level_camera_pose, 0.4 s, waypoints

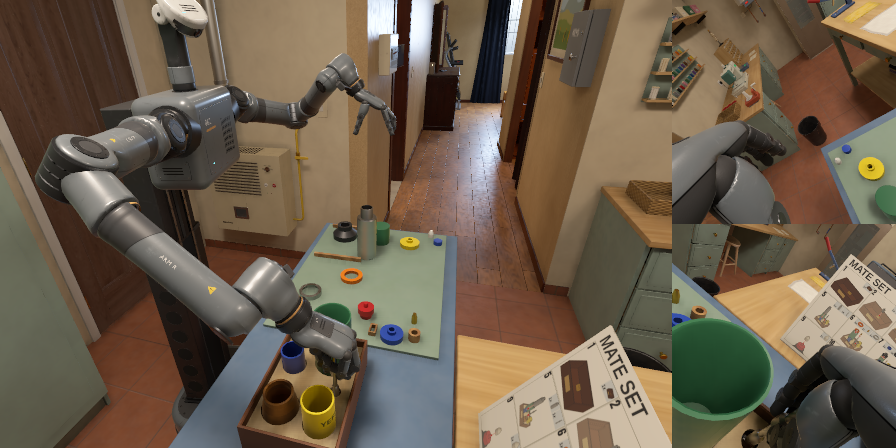R -21 539 472, 0 100 5, 98 1 -19, 8, tips 16 32 123, 24 55 124, 6 57 124, -13 40 60. L 116 287 1219, 0 100 0, -99 0 11, 96, tips 17 13 122, 29 -106 123, 6 -107 125, -18 -107 121. Base. Camera 663, -2 46 89, 100 4 0
R495635368500600505598501481008t500500500i500500500m500500500r500500500 L529572555500600500401500511096t500500500i500500500m500500500r500500500 B500500500

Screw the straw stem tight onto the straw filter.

R495635368500600505600501490014t500496500i500504500m500504500r500500502
